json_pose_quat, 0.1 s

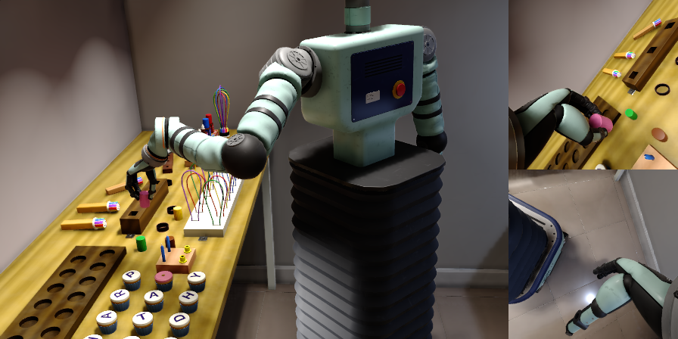R 55 -335 555, -67 24 -70, 64 -27 -71, 81, tips 13 -10 103, 18 89 104, 3 90 105. L 218 547 1008, 0 0 -100, -81 -59 0, 19, tips 13 -22 104, 20 -54 106, 5 -54 105. Base. Camera -1025 1063 1588, 76 -53 -37, -59 -80 -6
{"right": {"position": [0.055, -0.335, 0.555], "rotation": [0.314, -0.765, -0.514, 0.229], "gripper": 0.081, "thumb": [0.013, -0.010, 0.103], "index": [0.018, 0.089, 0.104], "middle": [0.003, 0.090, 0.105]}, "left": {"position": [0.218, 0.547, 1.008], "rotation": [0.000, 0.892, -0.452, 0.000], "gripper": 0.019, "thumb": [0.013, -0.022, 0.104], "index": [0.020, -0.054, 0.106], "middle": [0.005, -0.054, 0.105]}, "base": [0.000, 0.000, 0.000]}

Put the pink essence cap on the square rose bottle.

{"right": {"position": [0.054, -0.334, 0.555]}, "left": {"position": [0.216, 0.548, 1.009], "gripper": 0.004, "thumb": [0.014, -0.032, 0.102], "index": [0.019, -0.048, 0.104], "middle": [0.005, -0.050, 0.103]}, "base": [0.004, -0.002, -0.007]}
